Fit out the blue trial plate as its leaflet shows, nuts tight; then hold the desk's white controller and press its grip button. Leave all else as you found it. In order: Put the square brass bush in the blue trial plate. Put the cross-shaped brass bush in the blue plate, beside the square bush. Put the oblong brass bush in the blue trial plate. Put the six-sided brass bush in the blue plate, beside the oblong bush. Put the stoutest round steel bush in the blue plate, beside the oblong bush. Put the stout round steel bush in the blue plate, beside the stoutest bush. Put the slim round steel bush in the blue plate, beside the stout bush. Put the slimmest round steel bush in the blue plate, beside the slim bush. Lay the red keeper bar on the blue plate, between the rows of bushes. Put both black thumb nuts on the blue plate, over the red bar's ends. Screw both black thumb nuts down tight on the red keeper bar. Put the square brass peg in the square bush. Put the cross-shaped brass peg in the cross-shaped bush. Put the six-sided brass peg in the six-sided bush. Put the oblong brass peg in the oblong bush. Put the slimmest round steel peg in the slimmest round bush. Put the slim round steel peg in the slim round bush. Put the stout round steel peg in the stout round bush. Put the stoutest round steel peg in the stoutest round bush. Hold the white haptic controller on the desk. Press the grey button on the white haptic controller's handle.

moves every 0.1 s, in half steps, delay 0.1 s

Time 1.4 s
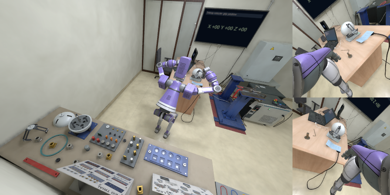C539 R718687610500600500556500583096t515488623i521606624m504606625r487607622e728677529 L642689660500600500443500418096t515512623i521394624m504394625r487393622e560666663

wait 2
Li501500500r500511501
Li502500500m501500500r500542494
Lm502500500r502564467
Li502500500r503553447
hold
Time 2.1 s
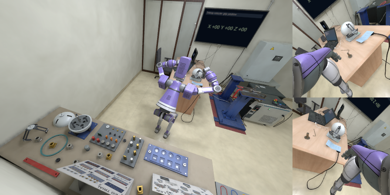C539 R718687610500600500556500583096t515488623i521606624m504606625r487607622e728677529 L642689660500600500443500418096t515512623i523394624m505394625r488448605e560666663

Lr501503475
Lr500500492
Lr500499496
Lr500500498
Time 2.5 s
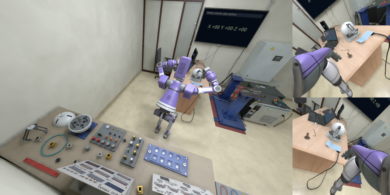C539 R718687610500600500556500583096t515488623i521606624m504606625r487607622e728677529 L642689660500600500443500418096t515512623i524395624m506394625r490460568e560666663

Ri501500500r500489501
Ri502500500m501500500r500458494
Rm502500500r502436467
Rm502500500r503447447
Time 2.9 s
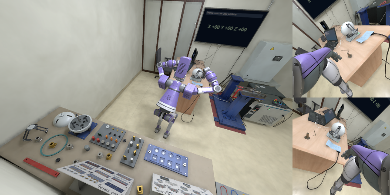C539 R718687610500600500556500583096t515488623i523605624m505606625r488565615e728677529 L642689660500600500443500418096t515512623i524395624m506394625r490460566e560666663

Ri501500500r502475456
Rr501496477
Rr500499493
Ri500498501r500500495 Li500502501
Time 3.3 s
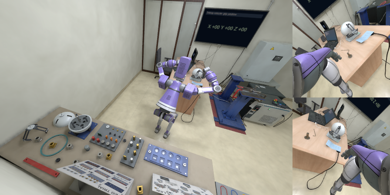C539 R718687610500600500556500583096t515488623i524605624m506606625r490540570e728677529 L642689660500600500443500418096t515512623i524395624m506394625r490460566e560666663

R495500512t500506501i500491501m500494500 L494500511t500494501i500509501m500506500
R489498529t500511501i500486501m500488500 L487498525t500489501i500514501m500512500
R482498550t500511501i500488500m500488500 L475496546t500489501i500512500m500512500
R478498565t500512500i500490499m500488500 L466494563t500488500i500510499m500512500
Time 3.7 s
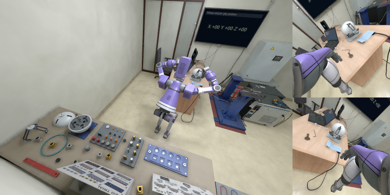C539 R716687615500600500556500583082t515497624i524592626m506596625r490540567e728676535 L639688665500600500443500418082t515503624i524408626m506404625r490460566e557668663

R480498562t500513500i500489500m500488500 L461492569t500487500i500511500m500512500
R482496550t500512500i500495500m500488500 L461492569t500488500i500505500m500512500
R490498531t500506500i500495500m500495500 L467494558t500494500i500505500m500505500
R495500512t500501500i500499500 L477496543t500499500i500501500
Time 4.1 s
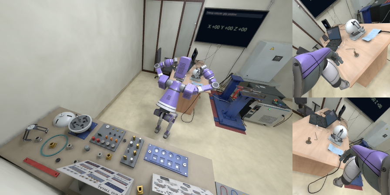C539 R713686626500600500557500582058t515510624i523583625m506583625r490540567e727674545 L631687680500600500443500418058t515490624i524417625m506417625r490460566e550672663

Rt500506500i500495500m500498500r500500499 L487496525t500494500i500505500m500502500r500500499
Rt500502500i500499500 Lt500498500i500501500r500500499
Rt500506500i500497500m500496500 L499500502t500494500i500503500m500503500
Rt500499500i500501500m500499500 Lt500501500i500499500m500501500r500500501
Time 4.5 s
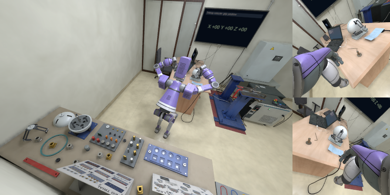C539 R713687626500600500556500583051t515514624i523580625m506581625r490540566e727674545 L630686682500600500443500418051t515486624i524420625m506419625r490460565e549673663

Lr500500501
B500500498
B498500493
B497499484
R500498500 B495499476
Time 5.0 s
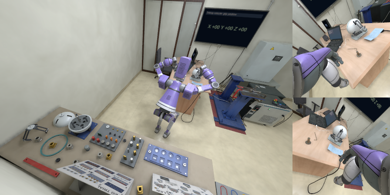C539 R714687623500600500558500581053t515513624i523581625m506581625r490540566e727674542 L632687681500600500442500419053t515487624i524419625m506419625r490460566e551673663

B493499468
B491498461
B490498453
B489498447
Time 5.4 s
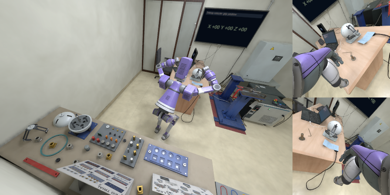C539 R720686607500600500566500575054t515513624i523581625m506581625r490540566e725674525 L646686673500600500434500425053t515487624i524419625m506419625r490460566e563673664

B488498440
B486498434
B485498428
B483498424
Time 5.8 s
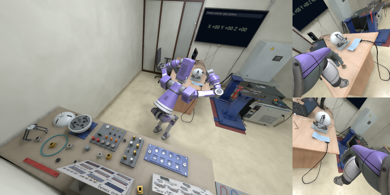C539 R727686579500600500579500561054t515513624i523581625m506581625r490540566e717674498 L666686658500600500421500439053t515487624i524419625m506419625r490460566e583673664

B483497420
B482497416
B482497414
B481498411
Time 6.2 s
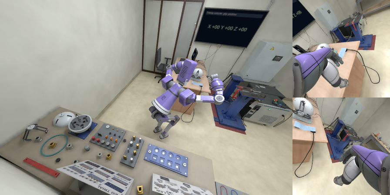C539 R729686542500600500591500542054t515513624i523581625m506581625r490540566e699674465 L687686633500600500409500459053t515487624i524419625m506419625r490460566e607673658

B481498410
B481498413
B481497412
B482497413
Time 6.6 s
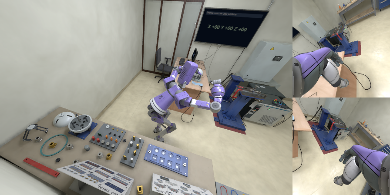C539 R720686503500600500598500517054t515513624i523581625m506581625r490540566e673674436 L703686601500600500402500483053t515487624i524419625m506419625r490460566e632673645

B482497413
B483498417
R499500502 B483498422
B484498426
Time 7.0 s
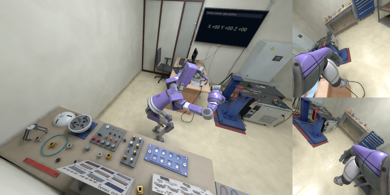C539 R703686468500600500600500494054t515513624i523581625m506581625r490540566e641674415 L710686568500600500400500507053t515487624i524419625m506419625r490460566e652673628

B485497429
B487498436
B488498442
B489498447
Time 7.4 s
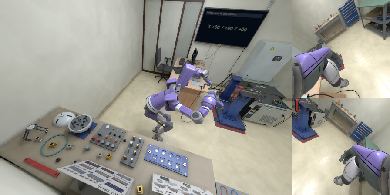C539 R684686445500600500597500475054t515513624i523581625m506581625r490540566e613674404 L710686541500600500403500525053t515487624i524419625m506419625r490460566e664673611

B490498455
B492498462
B494499470
B495499478
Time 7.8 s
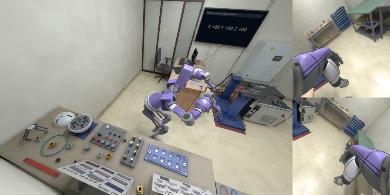C539 R671686432500600500593500464054t515513624i523581625m506581625r490540566e596674400 L707686526500600500407500536053t515487624i524419625m506419625r490460566e670673600

B497500485
hold
B500499495
B502495491
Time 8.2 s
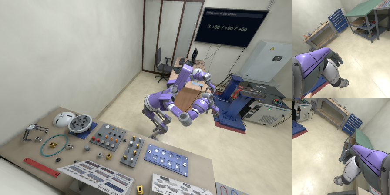C539 R668686430500600500592500461054t515513624i523581625m506581625r490540566e591674399 L706686522500600500408500539053t515487624i524419625m506419625r490460566e671673597

B503492482
B505489474
B506486465
B508482458
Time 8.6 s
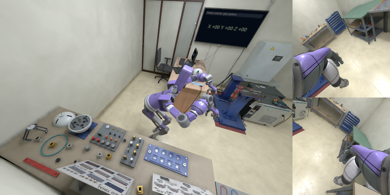C539 R661686418500600500589500455054t515513624i523581625m506581625r490540566e583674393 L706686508500600500411500545053t515487624i524419625m506419625r490460566e676673585

B509479451
B509476445
B510474438
B511472433
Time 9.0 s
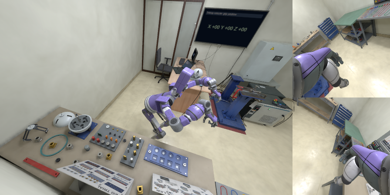C539 R643686394500600500581500442054t515513624i523581625m506581625r490540566e562674382 L701686476500600500419500558053t515487624i524419625m506419625r490460566e683673557

B512469428
B513467423
B513466420
B513464417
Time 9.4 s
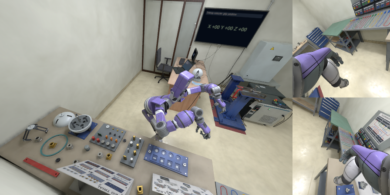C539 R607686363500600500564500424054t515513624i523581625m506581625r490540566e530674371 L683686427500600500436500577053t515487624i524419625m506419625r490460566e687673517

B513463415
B514463413
B514463412
B514463412
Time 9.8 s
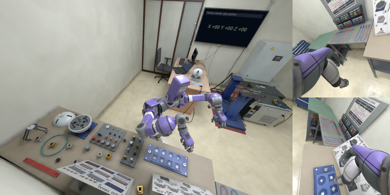C539 R570687343500600500547500411054t515513624i523581625m506581625r490540566e492674368 L659686390500600500454500589053t515487624i524419625m506419625r490460566e679673471

B514462411
B514462412
B514464417
B513465419
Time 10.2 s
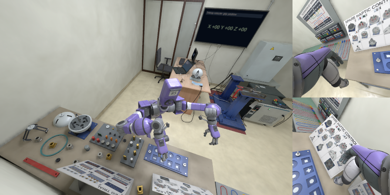C539 R524687331500600500523500403054t515513624i523581625m506581625r490540566e454674375 L621686355500600500477500597053t515487624i524419625m506419625r490460566e661673428

B513467422
B512469427
B511471431
B510474438
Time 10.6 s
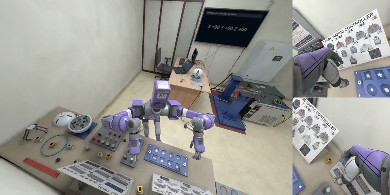C539 R483687330500600500502500400054t515513624i523581625m506581625r490540566e424674387 L583687333500600500498500600053t515487624i524419625m506419625r490460566e638673396

B510476442
B509479450
B508482458
B506485465
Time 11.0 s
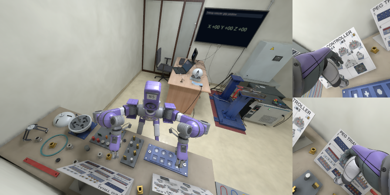C539 R455687335500600500488500401054t515513624i523581625m506581625r490540566e405674400 L554686322500600500513500599053t515487624i524419625m506419625r490460566e617673377

B505488472
B504492480
B502495488
hold
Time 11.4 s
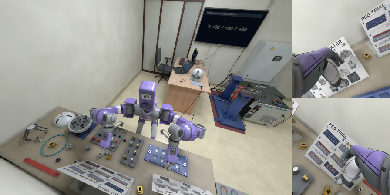C539 R443687338500600500481500402054t515513624i523581625m506581625r490540566e398674406 L541687319500600500519500598053t515487624i524419625m506419625r490460566e608673370

hold
hold
hold
hold
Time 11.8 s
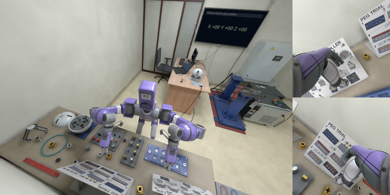C539 R443686338500600500481500402054t515513624i523581625m506581625r490540566e398674406 L542686320500600500519500598053t515487624i524419625m506419625r490460566e608673370

hold
hold
R493514505500492500500 L482502487
R487532510500484500500 L461504475
R477550515500474500500 L435506459500498500500
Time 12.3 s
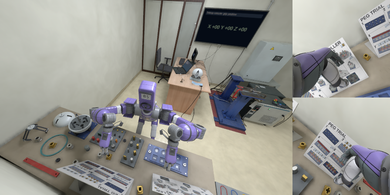C539 R443688339500600500485500401054t515513624i523581625m506581625r490540566e396676409 L539687318500600500519500598054t515487624i524419625m506419625r490460566e605672368

R473562520500466500500 L422508451
R470572524500462500500 L409514443500496500500
R470574524501460498500 L408520442
R470572524501460498500 L411534444e418498464
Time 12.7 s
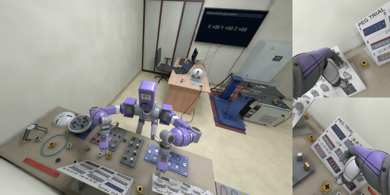C539 R437701343499600500508500400054t515513624i523581625m506581625r490540566e389686420 L523689308500600501517499599054t515487624i524419625m506419625r490460566e589670358

R471574523500460500500 L415550445497498500500
R473580520498468499500 L427568453
R481584513500476500500 L438582462499498502500
R489574507 L456594471
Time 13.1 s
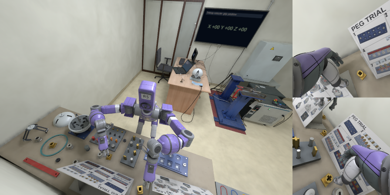C539 R431719348500600500535500406054t515513624i523581625m506581625r490540566e386692432 L505702297500600501516499599054t515487624i524419625m506419625r490460566e575674352

R497554503500496500500 L471596481e485544487
R500528503 L485588490e498536493
L491576495
R498500499 L497560497
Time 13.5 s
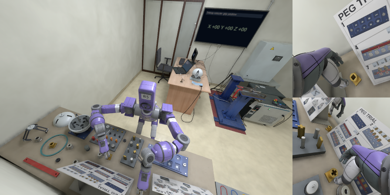C539 R431726348500600500537500407054t515513624i523581625m506581625r490540566e386694434 L501718294500600501515499599054t515487624i524419625m506419625r490460566e573682350

L500546500
L500526500
hold
hold
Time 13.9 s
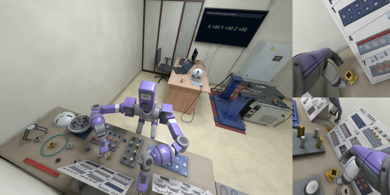C539 R431726348500600500536500407054t515513624i523581625m506581625r490540566e386694434 L501726294500600500515500599054t515487624i524419625m506419625r490460566e574686350

hold
R500520500t500502500i500499500m500499500 L500520500t500498500i500501500m500501500
R500540500t500509499i500496500m500496499r500501499e499502507 L500540500t500491499i500504500m500504499r500500498
R500554500t500502500i500499500m500499500r500500501e499504507 L500554500500498500500t500498500i500501500m500501500r500500499
R500552500t500510499i500495500m500495499r500500499 L501552498t500490499i500505500m500505499r500500498
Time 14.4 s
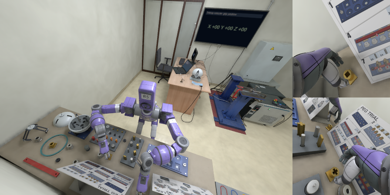C539 R431731348500600500536500407047t515517624i523579625m506579625r490540565e385694435 L501731294500600500515500599047t515483624i524421625m506421625r490460565e574689350

R500550500t500497500i500499500m501500500r500500501 L500552500t500503500i500501500m501500500r500500501
R500544500 L500542500e500514500
R500526500i500501500 L500526500i500499500
hold
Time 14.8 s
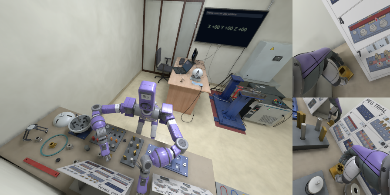C539 R431741348500600500536500407046t515517624i523577625m507578625r490540566e385696435 L501741294500600500514500599046t515483624i524423625m507422625r490460566e574693350

L500502500
Rt500503500i500497500m499498500 Lt500497500i500503500m500502500
Rt500508500i500492500m499492500 Lt500492500i500508500m500508500
Rt500512500i500488500m500489500 Lt500488500i500512500m500511500
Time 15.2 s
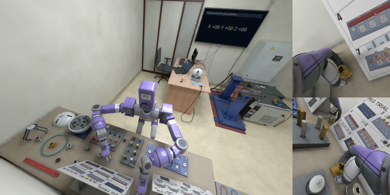C539 R431741348500600500536500407043t515518624i523575625m506576625r490540566e385696435 L501741294500600500514500599043t515482624i524425625m507424625r490460566e574693350

Rt500511500i500489500m500489500 Lt500489500i500511500m500511500
Ri500500499m500496501 Lt500492500i500502500m500504500
Rt500502499i500498499m500499499 Lt500498499i499502499m499501499
Rt501510497i499494498m500496498r500500498 Lt501490497i499506498m499504498r500500498
Rt502517495i499489498m500492496r500500497 Lt502483495i499511497m499508497r500500497
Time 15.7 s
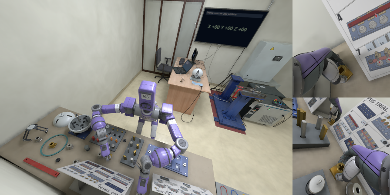C539 R431741348500600500536500407031t515524624i524569625m506570625r490540566e385696435 L501741294500600500514500599031t515476624i524431625m506430625r490460566e574693350

Rt502519495i498489498m500490497 Lt502481495i499512497m500509497
Rt502520495i498488498r500500497 Lt502480495i498512497m500510497r500500497
Rm499490497r500500497 Li498512497r500500497
Ri499489497
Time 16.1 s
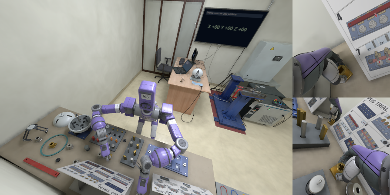C539 R431741348500600500536500407029t515525624i524568626m506568625r490540562e385696436 L501741294500600500514500599028t515475624i524432625m506432625r490460562e574693350

Rr500500497 Lr500500497
R500498500 L500496500
R500480500r500501497 L500478500
R500458500 L500456500m500509497r500499498
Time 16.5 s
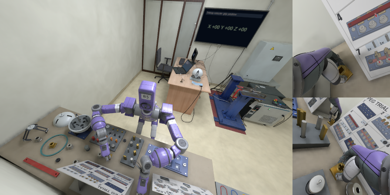C539 R431741348500600500536500407028t515525624i524568625m506568625r490541559e385696435 L501741294500600500514500599028t515475624i524432625m506432625r490460559e574692350

R501438498 L500430500498500499500
R505430497500504500500r500501498 L500418500
R510418490500514500500 L500400500r500499498e490448502
R516412487500526500500 L502392501e489442504
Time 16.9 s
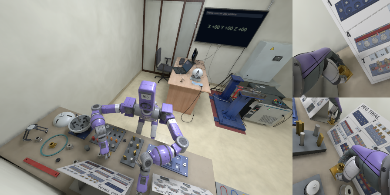C539 R432727347500600500533500405028t515525624i524568625m506568625r490542556e386693433 L501725294500600500514500599028t515475624i524432625m506432625r490458557e573685350

R521406481500534500500 L506386505e495442506
R525402479500536500500 L514388511e501448511
R526398478500538500500 L533396522500502500500e523452516
R525400479500538500500 L554410535
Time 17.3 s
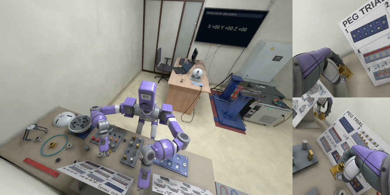C539 R436707343500600500508500400028t515525624i524568625m506568625r490542556e389687421 L504702296500600500515500599028t515475624i524432625m506432625r490458556e574674352

R524408481500536500500 L573434547500502500500
R521414481499534502500 L583452556500502500500
R517434486499526502500e528454460 L591470560501504498500
R513452490500518500500 L594476562
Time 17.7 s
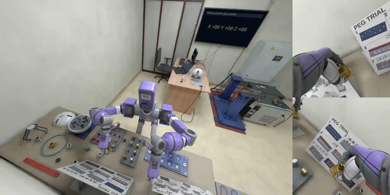C539 R440691339500600500485500401028t515525624i524568625m506568625r490542556e395678409 L520692307500600499517501599028t515475624i524432625m506432625r490458556e590671358

R507476495 L586478559502504501500
R501492498500504500500 L580480554
L561486540e552500538
L544490529
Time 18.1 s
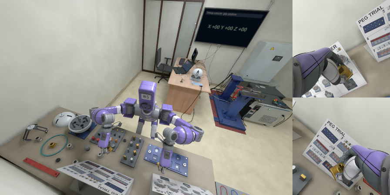C539 R441688338501600500481500402028t515525624i524568625m506568625r490542556e396676408 L536688317499600499518501598028t515476624i524432625m506432625r490458556e605673367

R500498500 L523496516501502498500
R500498500 L508498506
hold
hold
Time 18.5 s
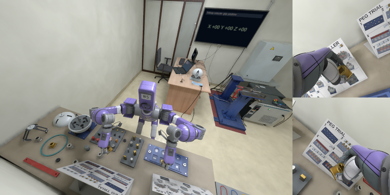C539 R441688338500600500481500402028t515525624i524568625m506568625r490542556e396676407 L539688319500600500519500598028t515475624i524432625m506432625r490458556e607673369

B500500501
Lt501479494r500499500 B498503509
B494508524
B490514541
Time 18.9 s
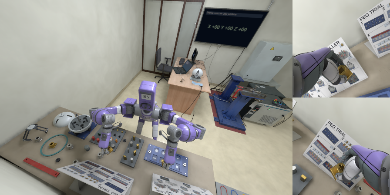C539 R445688337501600500483500401028t515525624i524568625m506568625r490542556e399676405 L543688320500600500517500599028t514475624i524432625m506432625r490457556e611673372

B486518557
B483521567
B481523572
B481523572
